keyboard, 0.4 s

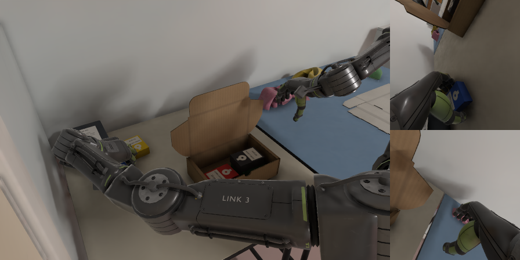R 273 501 796, -10 96 25, -39 -27 88, 70, tips 15 4 125, 21 89 125, 4 89 125, -12 90 122, -27 91 108. L -245 597 642, -25 90 35, -81 0 -58, 66, tips 15 -6 125, 21 -88 126, 4 -86 125, -12 -86 122, -27 -85 110. Base. Camera 616, -2 59 81, 100 3 0

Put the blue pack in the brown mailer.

L> x11 thumb 0 -4 0 index 0 1 0 middle 0 5 0 ring 0 6 0
